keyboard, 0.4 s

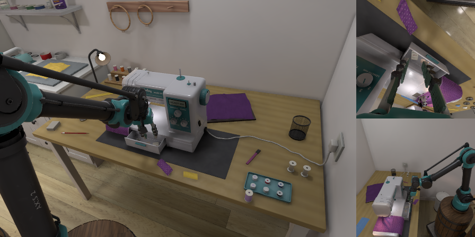R -193 664 745, 4 97 25, -100 4 3, 37. Camera 795, -6 62 79, 100 10 0

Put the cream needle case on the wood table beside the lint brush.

> d3 f14 w11 i2 e3 j2
